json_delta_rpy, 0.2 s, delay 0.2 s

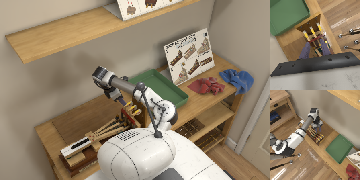R 692 -303 1119, -13 -43 -89, -96 26 1, 36. Base. Camera -117 219 2093, 59 -44 -68, -59 -81 1

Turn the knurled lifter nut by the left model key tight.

{"arm": {"position": {"x": -5.1, "y": -18.6, "z": 10.5}, "rotation": {"roll": -5.3, "pitch": 0.6, "yaw": 5.8}}}
